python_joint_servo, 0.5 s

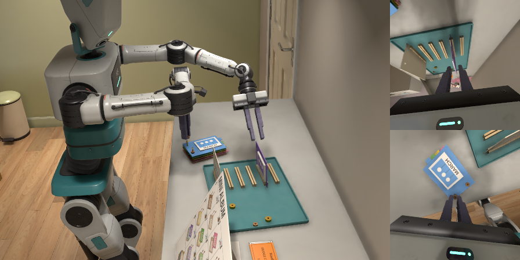R joints 90 -1 -97 91 -90 83 -59, 371 82 907, 0 0 -100, -49 -87 0, 14. L joints 88 9 -101 45 -43 54 112, 634 -68 963, 9 -70 -70, 100 7 5, 22. Torso joints 381. Base. Camera 387 -1418 1761, 1 87 -49, 100 -5 -6
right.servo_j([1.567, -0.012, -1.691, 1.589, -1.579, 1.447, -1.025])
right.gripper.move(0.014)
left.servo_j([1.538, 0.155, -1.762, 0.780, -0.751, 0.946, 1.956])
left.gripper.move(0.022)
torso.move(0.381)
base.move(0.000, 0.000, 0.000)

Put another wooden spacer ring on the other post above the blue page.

right.servo_j([1.550, -0.025, -1.706, 1.584, -1.596, 1.432, -1.014])
right.gripper.move(0.000)
